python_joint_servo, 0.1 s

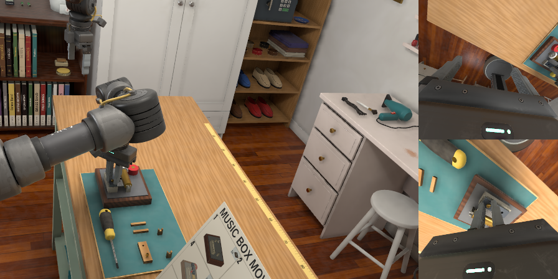R joints 108 7 -110 97 -70 15 147, 510 -62 78, 0 0 -100, -53 85 0, 15. L joints 139 28 -134 89 -74 42 140, 546 320 278, 0 0 -100, 0 -100 0, 110. Torso joints 699. Base. Camera -24 -1012 910, 59 63 -51, 79 -58 20
right.servo_j([1.878, 0.126, -1.922, 1.686, -1.229, 0.268, 2.567])
right.gripper.move(0.015)
left.servo_j([2.423, 0.484, -2.345, 1.556, -1.298, 0.733, 2.448])
left.gripper.move(0.110)
torso.move(0.699)
base.move(0.000, 0.000, 0.000)

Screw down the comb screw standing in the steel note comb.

right.servo_j([1.885, 0.124, -1.934, 1.688, -1.217, 0.272, 2.461])
